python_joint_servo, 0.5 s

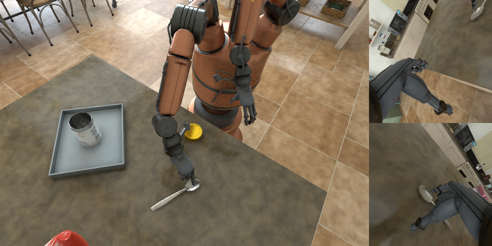R joints 12 60 -25 73 64 34 -102, 603 -331 40, -2 0 -100, 89 46 -2, 61, tips 12 -11 103, 13 89 104, 5 37 62, -9 34 56. L joints -70 59 -33 113 -62 20 119, 421 -91 122, 0 0 -100, -97 -25 0, 81, tips 13 19 99, 18 -97 100, 3 -97 100, -10 -98 98. Torso joints 222. Camera 884 -406 744, -57 12 -81, 16 99 4
right.servo_j([0.205, 1.041, -0.442, 1.267, 1.117, 0.594, -1.787])
right.gripper.move(0.061)
right.move_thumb(0.012, -0.011, 0.103)
right.move_index(0.013, 0.089, 0.104)
right.move_middle(0.005, 0.037, 0.062)
right.move_ring(-0.009, 0.034, 0.056)
left.servo_j([-1.214, 1.034, -0.584, 1.977, -1.073, 0.348, 2.078])
left.gripper.move(0.081)
left.move_thumb(0.013, 0.019, 0.099)
left.move_index(0.018, -0.097, 0.100)
left.move_middle(0.003, -0.097, 0.100)
left.move_ring(-0.010, -0.098, 0.098)
torso.move(0.222)

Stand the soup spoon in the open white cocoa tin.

right.servo_j([0.249, 1.078, -0.362, 1.301, 1.172, 0.513, -1.893])
right.move_thumb(0.013, -0.010, 0.103)
right.move_middle(0.005, 0.037, 0.063)
left.servo_j([-1.210, 1.035, -0.581, 1.973, -1.072, 0.349, 2.074])
left.move_index(0.018, -0.098, 0.099)
left.move_ring(-0.010, -0.098, 0.097)
